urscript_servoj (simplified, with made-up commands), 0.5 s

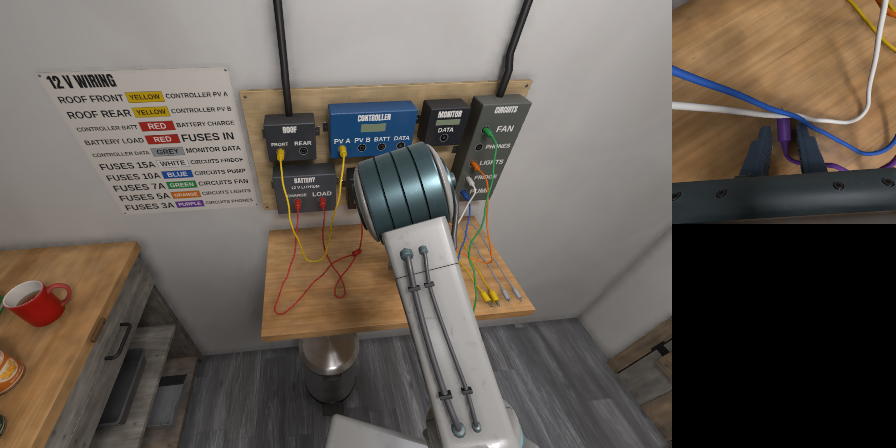R joints -40 43 -29 120 -19 -8 52, 588 101 880, 52 -9 -85, -16 -99 0, 25. Torso joints 560. Base. Head 15 43. Camera 4 171 1577, 71 18 -68, 25 -97 0
servoj([-0.6981, 0.7479, -0.5019, 2.0985, -0.3383, -0.1399, 0.9027])
rq_move(197)
set_torso([0.560])
set_base([0.000, 0.000, 0.0000])
set_head([0.2536, 0.7506])

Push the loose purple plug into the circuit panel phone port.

servoj([-0.6934, 0.7627, -0.4993, 2.0836, -0.3313, -0.1370, 0.9072])
rq_move(255)
set_base([0.000, 0.000, -0.0001])
